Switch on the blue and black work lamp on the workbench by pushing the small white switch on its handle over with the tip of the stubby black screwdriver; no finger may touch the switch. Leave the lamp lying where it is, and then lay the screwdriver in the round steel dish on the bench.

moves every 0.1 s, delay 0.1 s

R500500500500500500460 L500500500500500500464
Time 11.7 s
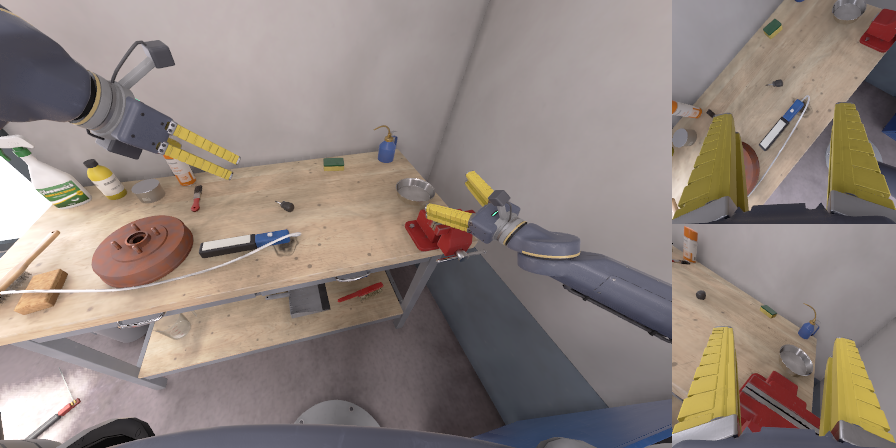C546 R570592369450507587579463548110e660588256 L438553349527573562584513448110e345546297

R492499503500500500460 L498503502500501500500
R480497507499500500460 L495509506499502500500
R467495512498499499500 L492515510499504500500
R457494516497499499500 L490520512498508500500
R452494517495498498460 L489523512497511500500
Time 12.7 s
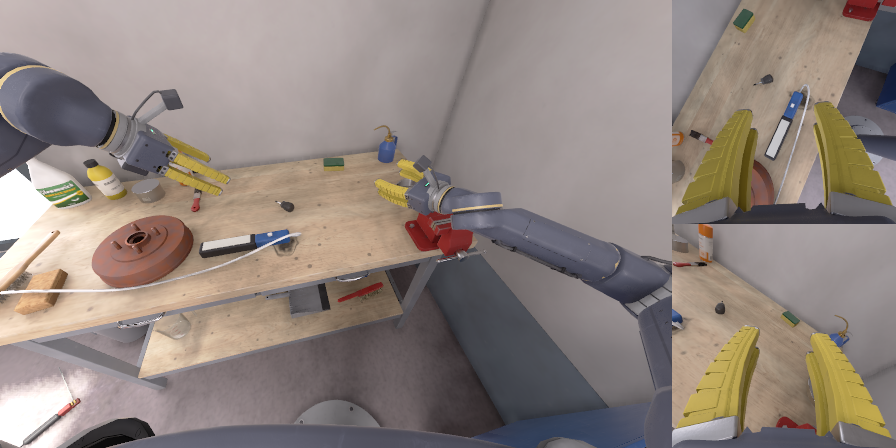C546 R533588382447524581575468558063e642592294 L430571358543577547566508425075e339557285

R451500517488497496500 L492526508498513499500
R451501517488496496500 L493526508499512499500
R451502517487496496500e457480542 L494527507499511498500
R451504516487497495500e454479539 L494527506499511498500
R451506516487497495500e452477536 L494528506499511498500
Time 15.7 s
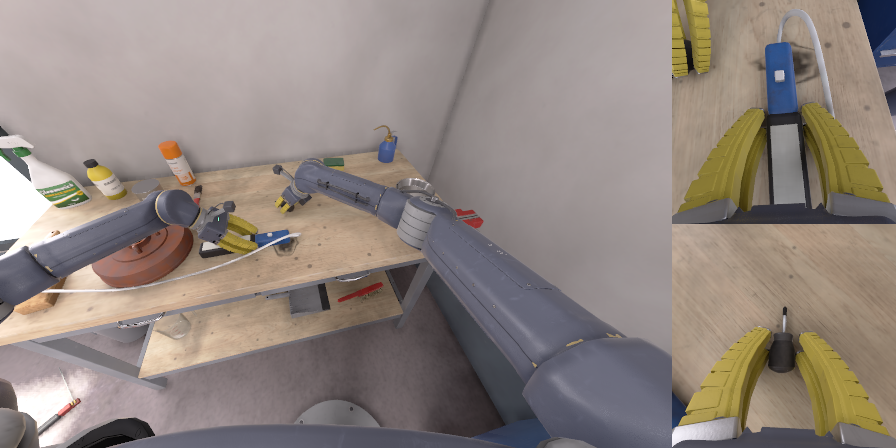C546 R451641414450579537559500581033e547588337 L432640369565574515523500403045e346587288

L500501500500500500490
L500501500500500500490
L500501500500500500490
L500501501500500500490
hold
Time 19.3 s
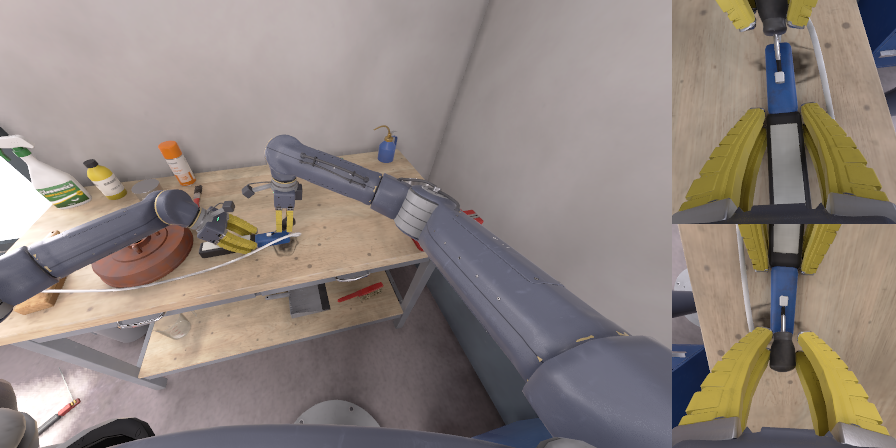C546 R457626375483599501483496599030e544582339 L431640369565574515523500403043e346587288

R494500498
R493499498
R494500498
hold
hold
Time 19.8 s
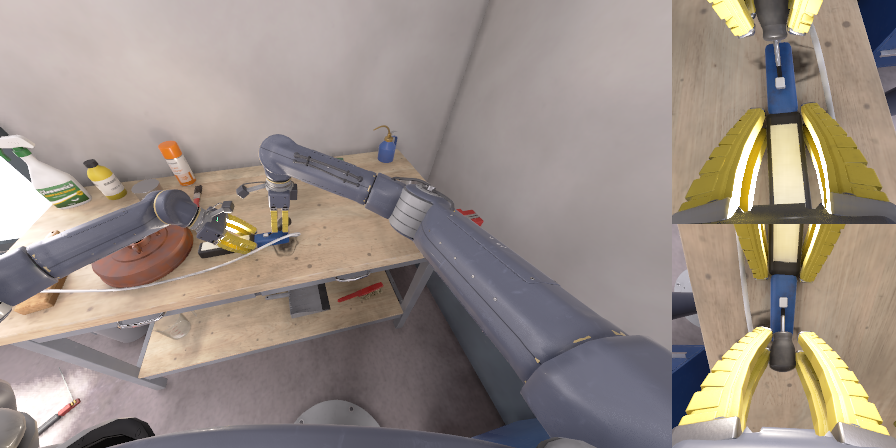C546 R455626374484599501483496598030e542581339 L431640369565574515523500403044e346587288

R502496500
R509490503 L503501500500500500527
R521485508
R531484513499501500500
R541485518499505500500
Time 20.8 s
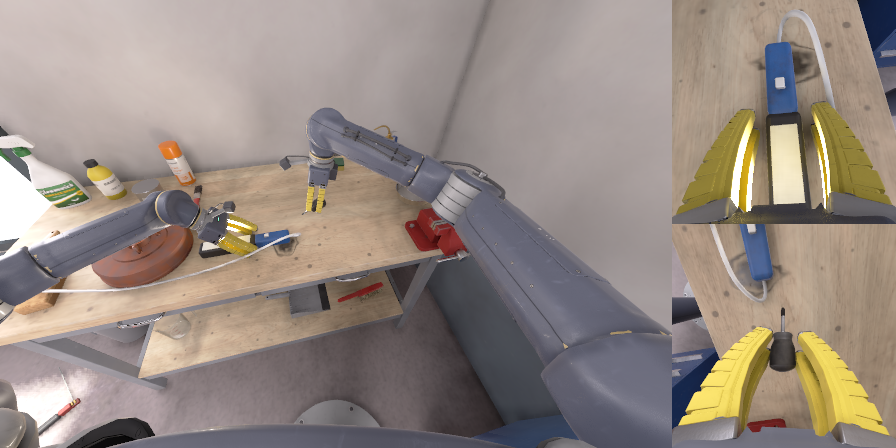C546 R484616387483598501508500600030e566574341 L431640369565574515523500403069e346587288

R542497520498530497500 L490472496
R540498519499530497500 L488467494
R538499518500529497500 L487465493
R537499518501529496500 L487465492500500500540
R536499517502529496500 L486465490500495501540
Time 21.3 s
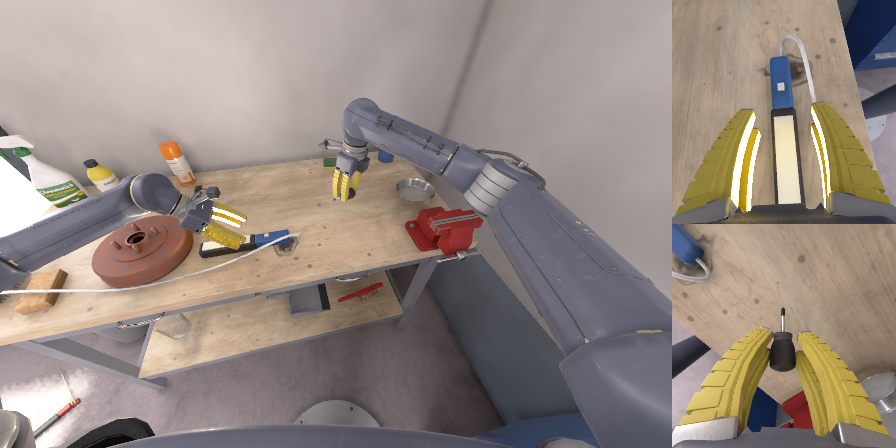C546 R508614398488599505560503580030e580568340 L426625366565574516523500403069e342579284

R535500516503529497500 L486467489499490501540
R535500516504529497500 L487470489499485501540
R533501516504529498500 L489475490499482502538
R533502516505529498500 L491480492499482501500
R533502516506529498500 L493486494500484500500
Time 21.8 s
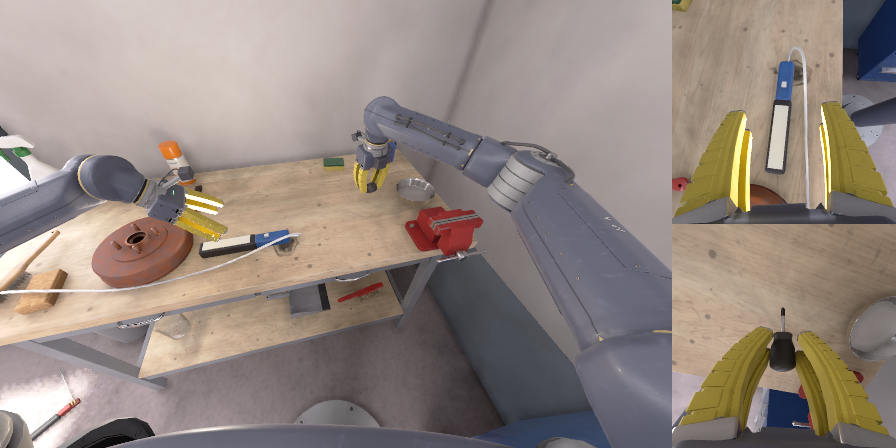C546 R527614407499599514594496535030e589563339 L419608361558576528544500410095e335568273

R532502516507529498500 L495491495500488500500
R531502516508528499500 L497494497500491500500
R532503516509528499500 L499497499500495500500
R532504515510528499500
R531504515511527500500
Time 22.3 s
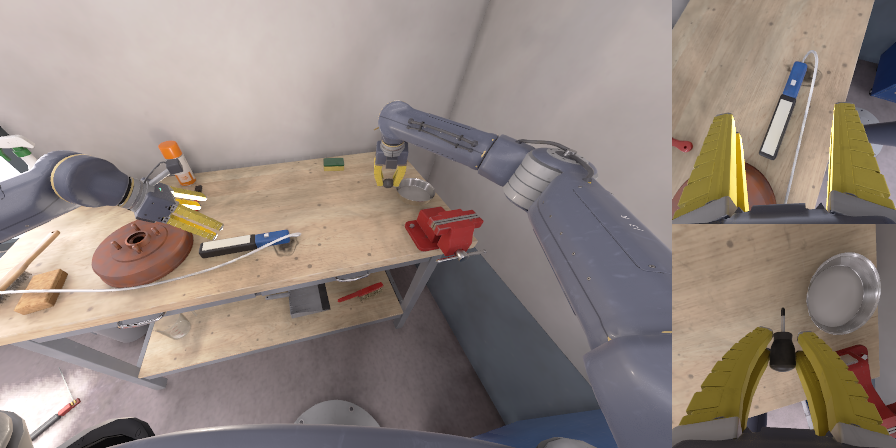C546 R545616416512596524598493480030e595561337 L416603358550577540562500421109e333564268

R532505515512527500500
R532507516513527501500
R532508516514526501500
R531510515514523500500
R529512514513519499500
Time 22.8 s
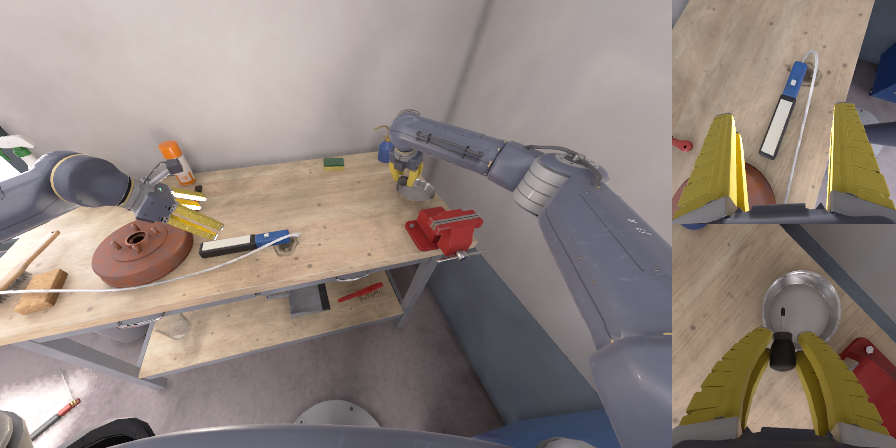C546 R563619425527590535574504433030e599563335 L416603358550577540562500421109e333564268

R522515511510512499500
R514515507506506498500
R507509503
hold
hold
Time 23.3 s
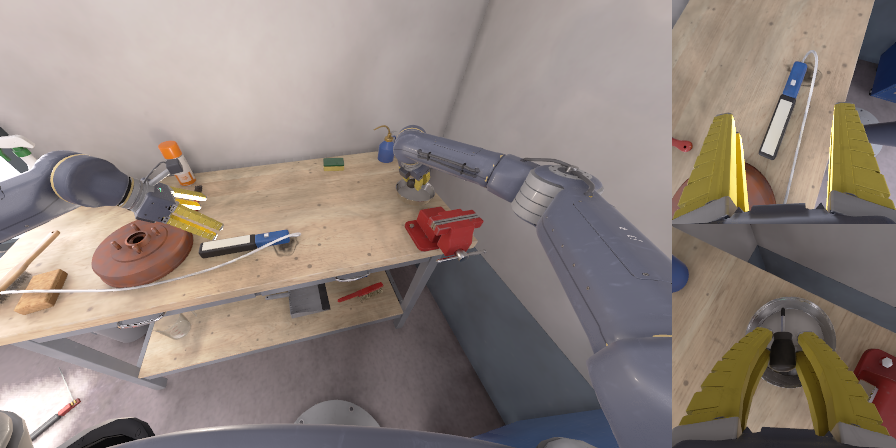C546 R573626430537583542559514421030e600568334 L416603358550577540562500421109e333564268

R499507500501500498500
R499514501503500496500
R499517501e496506501
R500515500
R500512500
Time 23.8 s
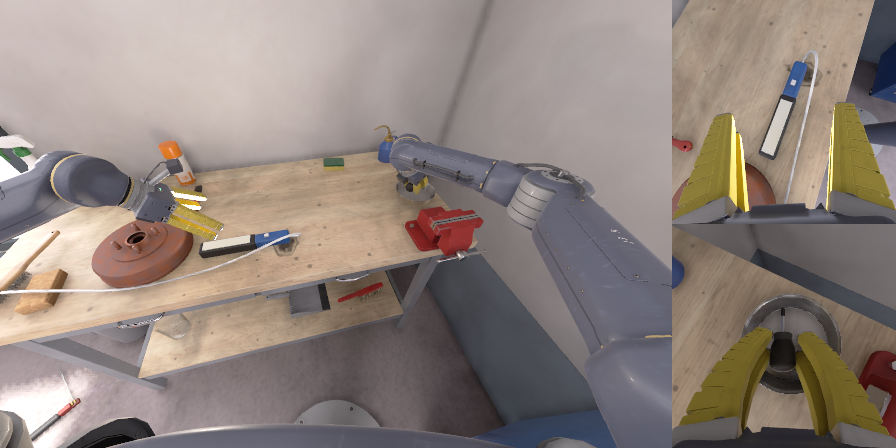C546 R573631430540580544560514421030e599570334 L416603358550577540562500421109e333564268

R500510500
R500506500
R500504500500500500516
R499503500
hold
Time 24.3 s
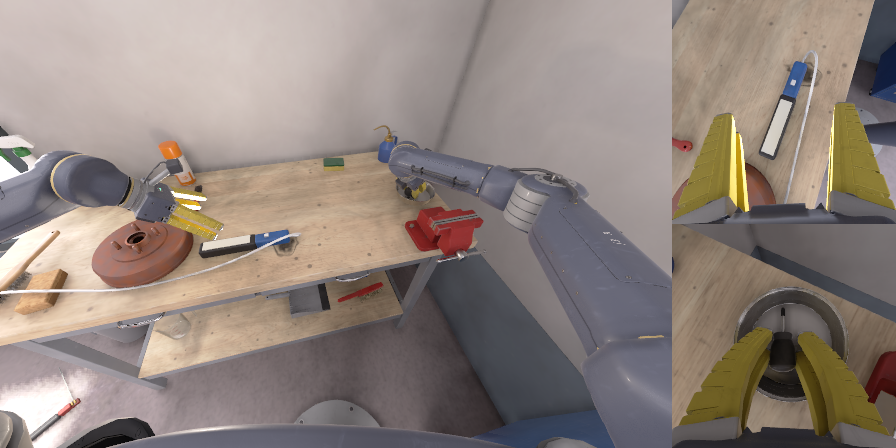C546 R573636430540580544560514421030e598572334 L416603358550577540562500421109e333564268

hold
R500500500
hold
hold
hold
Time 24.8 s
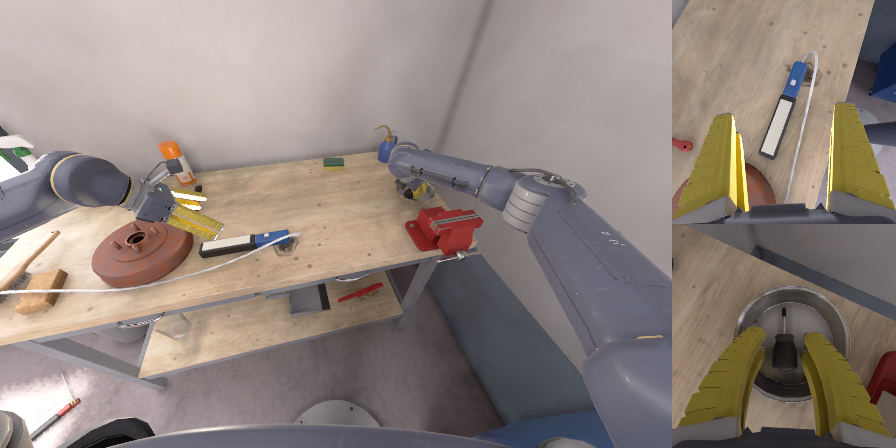C546 R573636430540580544560514421047e598573334 L416603358550577540562500421109e333564268

hold
R499492498
R497481495
R496467491
R496458486500500500540
R497453483501498503540
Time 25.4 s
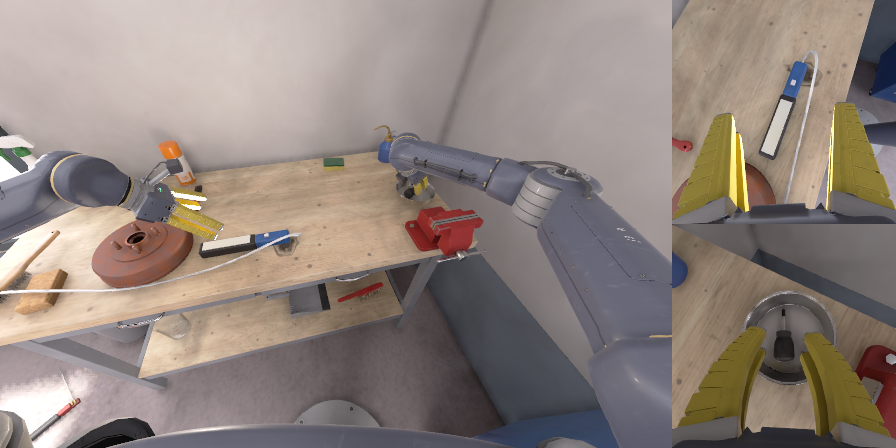C546 R572626427540580545560514421047e601568334 L416603358551577540562500421109e333564268

R498454482504495507540
R501460482507490512540
R501467482509486515540
R501475486509487515540
R501484491508490512536
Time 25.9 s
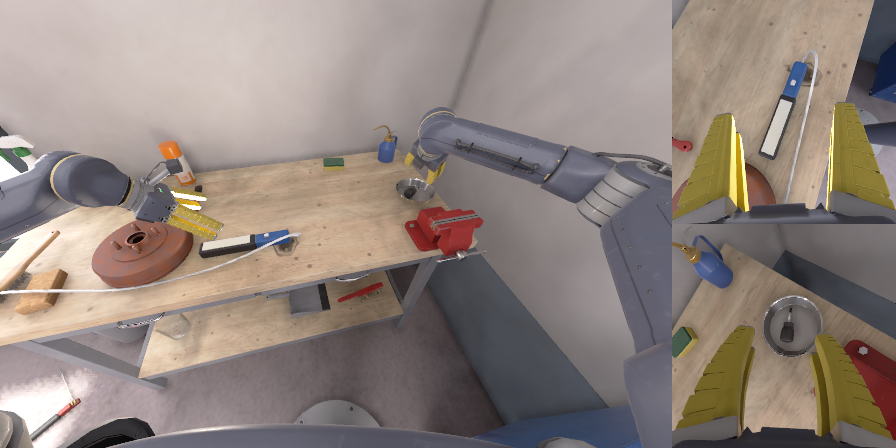C546 R571604417516579559567535435080e620560324 L416603358551576540562500421109e332564268

R501493496504494507500
hold
hold
R500500500
hold
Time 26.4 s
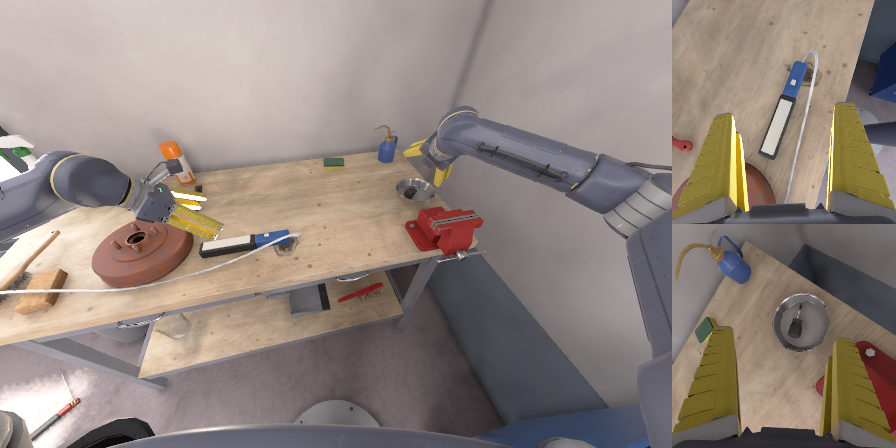C546 R571601416505577564568544442110e629561317 L416603358550577540562500421109e333564268

hold
hold
hold
hold
hold
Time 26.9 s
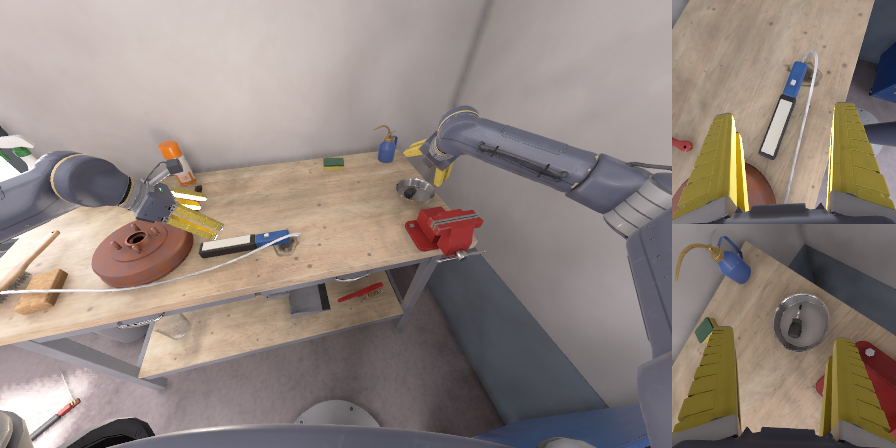C546 R571601416505577564568544442110e629561317 L416603358550577540562500421109e333564268

done
